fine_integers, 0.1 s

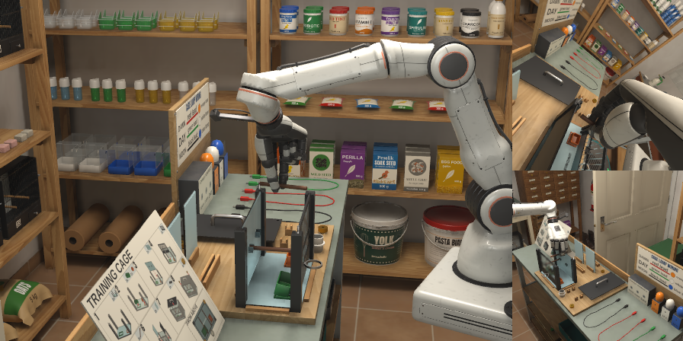R 548 168 254, -9 -3 -100, 24 -97 1, 3, tips 21 53 176, 33 77 178, 10 78 177, -15 60 80, -31 60 72. Base. Camera -324 1701 889, 49 -81 -32, -86 -52 -1
54824,16772,25353,30913,3826,-1429,300,2140,5328,17600,3346,7710,17831,1015,7806,17741,-1466,6016,7991,-3137,5984,7240,0,0,0

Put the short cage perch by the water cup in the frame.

54290,19251,23675,30706,5592,-1423,0,2625,9171,15855,2931,5658,16955,762,6015,16763,-1491,6061,7981,-3072,5980,7222,-2,1,2
